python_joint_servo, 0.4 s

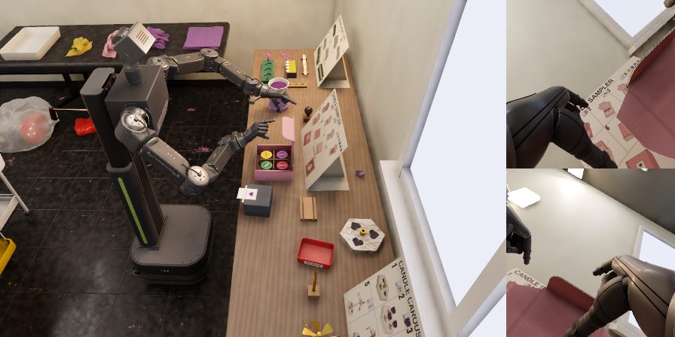R joints 55 26 -89 100 -62 -68 114, 589 10 234, 93 27 -26, 26 1 96, 60, tips 12 -10 103, 13 90 104, 5 36 62, -9 34 56, -18 33 50. L joints 67 53 -79 98 -1 -25 80, 667 184 227, 63 -21 -75, -70 26 -66, 61, tips 13 11 103, 13 -89 104, 5 -36 62, -8 -33 56, -18 -33 50. Torso joints 743. Base. Camera 642 -1323 1316, -7 71 -70, 100 6 -4
right.servo_j([0.954, 0.461, -1.548, 1.737, -1.085, -1.184, 1.984])
right.gripper.move(0.060)
right.move_thumb(0.012, -0.010, 0.103)
right.move_index(0.013, 0.090, 0.104)
right.move_middle(0.005, 0.036, 0.062)
right.move_ring(-0.009, 0.034, 0.056)
right.move_little(-0.018, 0.033, 0.050)
left.servo_j([1.166, 0.927, -1.386, 1.707, -0.025, -0.439, 1.392])
left.gripper.move(0.061)
left.move_thumb(0.013, 0.011, 0.103)
left.move_index(0.013, -0.089, 0.104)
left.move_middle(0.005, -0.036, 0.062)
left.move_ring(-0.008, -0.033, 0.056)
left.move_little(-0.018, -0.033, 0.050)
torso.move(0.743)
base.move(0.000, 0.000, 0.000)

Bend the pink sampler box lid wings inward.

right.servo_j([1.027, 0.642, -1.458, 1.812, -0.881, -0.971, 1.936])
right.move_thumb(0.012, -0.010, 0.104)
right.move_index(0.013, 0.090, 0.103)
right.move_ring(-0.009, 0.033, 0.056)
left.servo_j([0.691, 0.651, -0.887, 1.414, -0.682, -0.234, 1.602])
left.move_thumb(0.012, 0.010, 0.103)
left.move_ring(-0.008, -0.033, 0.055)
left.move_little(-0.018, -0.033, 0.049)
